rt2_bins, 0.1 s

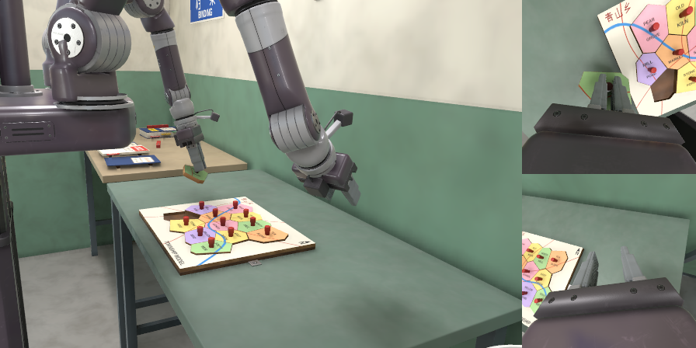R 470 -366 191, 70 33 -64, 43 -90 0, 42. L 403 239 116, 24 -19 -95, -59 -81 1, 13. Base. Camera -36 -1005 431, 45 86 -25, 89 -46 2

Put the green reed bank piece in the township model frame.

0 128 128 128 128 128 128 140 123 121 128 125 124 110 254 128 128 128
